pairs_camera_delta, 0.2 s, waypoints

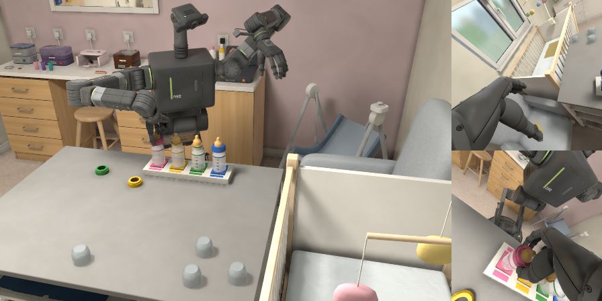R -272 -44 1590, 1 88 48, 21 -47 86, 47, tips 15 16 124, 24 78 125, 6 78 125, -10 40 64, -21 40 58. L 175 -302 1615, 10 94 33, -47 -25 85, 96, tips 15 12 123, 21 -106 124, 4 -106 125, -13 -107 122, -28 -104 102. Base. Camera 848, -2 -88 -47

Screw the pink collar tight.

R: position x=-1 y=+7 z=+4 rotation rx=+0.1 ry=+2.8 rz=+1.6 grip=-15 thumb thumb_x=+3 thumb_y=+32 thumb_z=-8 index index_x=-1 index_y=-16 index_z=-3 middle middle_x=-1 middle_y=-15 middle_z=-4 ring ring_x=+0 ring_y=+0 ring_z=-3 little little_x=+1 little_y=+0 little_z=-2 | L: position x=+0 y=+1 z=+0 rotation rx=+0.0 ry=-0.2 rz=+0.3 | base forward=+0 left=+0 turn_left=+0.0
